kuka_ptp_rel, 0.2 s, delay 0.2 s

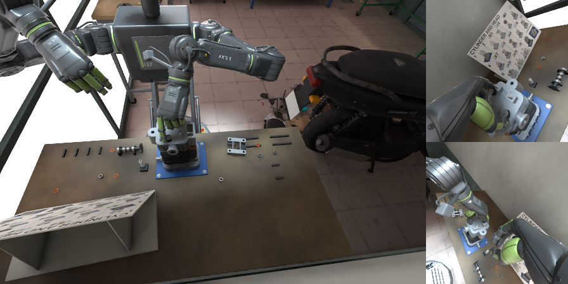R joints 107 41 -59 98 104 -90 35, 422 -102 1142, -15 21 -97, 82 58 -1, 6, tips 15 37 124, 24 57 125, 6 57 126, -10 40 66, -22 40 59. L joints 99 34 -71 111 75 -87 50, 466 59 1009, 2 2 -100, -90 44 -1, 48, tips 16 -10 125, 15 -100 124, 6 -45 63, -11 -43 56, -22 -42 51. Torso joints 298. Base. Camera 857 125 1498, -55 9 -83, 11 99 3

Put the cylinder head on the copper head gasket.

R: PTP_REL {A1 -0.05, A2 0.02, A3 -0.01, A4 0.03, A5 -0.02, A6 0.03, A7 -0.01}
L: PTP_REL {A1 -0.41, A2 0.17, A3 -0.35, A4 0.37, A5 -0.47, A6 0.40, A7 0.22}
L: GRIP(32.2)
